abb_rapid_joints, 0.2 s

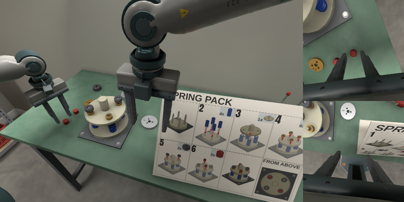R joints 127 1 -100 111 -57 70 -79, 386 113 207, 0 0 -100, 0 -100 0, 80. L joints -43 94 40 117 91 -86 -80, 436 532 45, 0 0 -100, -94 34 0, 42. Torso joints 641. Base. Head 17 41. Camera 134 28 524, 72 22 -66, 29 -96 0
T_ROB_R: MoveAbsJ [127.4,0.8,-99.8,110.7,-56.7,70.4,-79.5], vmax, fine, tool0;
T_ROB_R: g_MoveTo 80.0;
T_ROB_L: MoveAbsJ [-42.9,94.0,40.3,116.6,91.3,-86.1,-80.5], vmax, fine, tool0;
T_ROB_L: g_MoveTo 42.3;
Set_torso [640.9];
Set_base [0.0,0.0,0.0];
Set_head [17.1,41.3];

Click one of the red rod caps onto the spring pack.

T_ROB_R: MoveAbsJ [127.5,0.9,-99.7,110.6,-56.5,70.6,-79.6], vmax, fine, tool0;
T_ROB_L: MoveAbsJ [-44.8,93.8,42.6,116.6,91.3,-86.6,-49.1], vmax, fine, tool0;
Set_torso [639.1];
